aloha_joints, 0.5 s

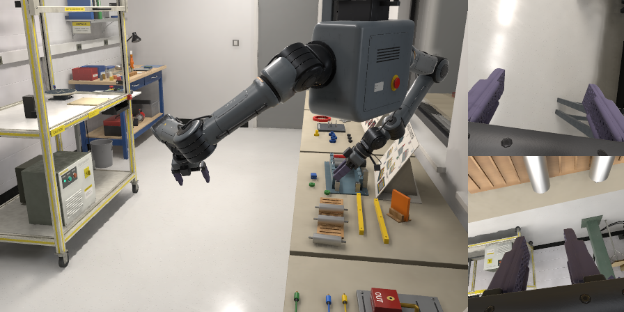R joints -36 80 -47 131 26 -21 37, 212 -268 1016, 54 34 -77, -54 84 0, 43. L joints 37 44 -46 83 -65 -10 -127, 529 214 1042, 19 -50 -85, -80 -58 16, 94. Torso joints 661. Base. Camera -708 1232 1657, 67 -67 -31, -71 -71 0
[0.644, 0.764, -0.794, 1.447, -1.130, -0.179, -2.211, 1.00, -0.636, 1.403, -0.818, 2.288, 0.453, -0.359, 0.643, 0.46, 0.661, 0.000, 0.000, 0.000]

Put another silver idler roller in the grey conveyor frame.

[0.644, 0.764, -0.795, 1.446, -1.129, -0.179, -2.213, 1.00, -0.651, 1.258, -0.786, 2.126, 0.403, -0.257, 0.596, 0.46, 0.662, 0.000, 0.000, 0.000]
